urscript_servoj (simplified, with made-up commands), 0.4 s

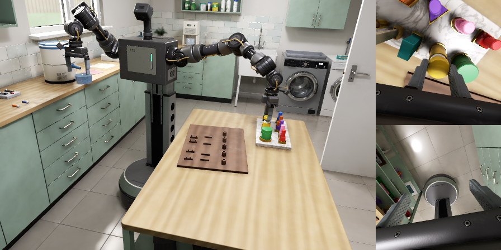R joints 132 -1 -127 67 -75 53 151, 585 -93 323, 0 0 -100, 0 -100 0, 110. L joints -12 111 -36 58 -56 42 2, 234 846 124, 0 0 -100, 91 42 0, 38. Torso joints 728. Base. Camera 1685 992 665, -85 -35 -40, -40 92 3
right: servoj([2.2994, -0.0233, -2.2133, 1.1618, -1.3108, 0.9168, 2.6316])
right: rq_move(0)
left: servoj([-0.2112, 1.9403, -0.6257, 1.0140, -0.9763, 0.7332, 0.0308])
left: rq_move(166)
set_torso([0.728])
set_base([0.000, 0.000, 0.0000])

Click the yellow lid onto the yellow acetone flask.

left: servoj([-0.2129, 1.9142, -0.6209, 1.0188, -0.9626, 0.7049, 0.0388])
left: rq_move(188)
set_base([0.000, 0.000, -0.0002])
